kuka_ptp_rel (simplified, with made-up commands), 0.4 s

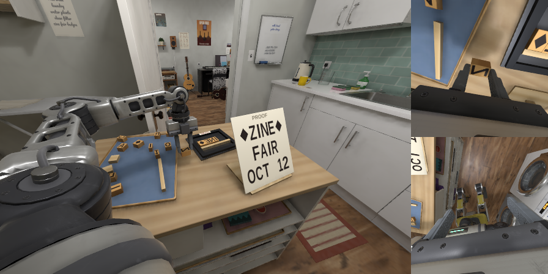R joints 164 32 -117 89 -31 110 -128, 300 -163 430, 0 0 -100, 0 -100 0, 110. L joints 74 86 -70 99 -82 96 85, 364 442 82, -5 -14 -99, 94 -33 -1, 39. Torso joints 338. Base. Head 45 32. Camera 103 63 414, 60 60 -52, 71 -71 0

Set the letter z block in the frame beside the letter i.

R: PTP_REL {A1 0.01, A2 -0.03, A3 0.01, A4 -0.05, A5 0.01, A6 0.03, A7 -0.01}
L: PTP_REL {A1 7.73, A2 -16.82, A3 -5.56, A4 -21.58, A5 -5.21, A6 -3.58, A7 38.37}
L: GRIP(32.7)
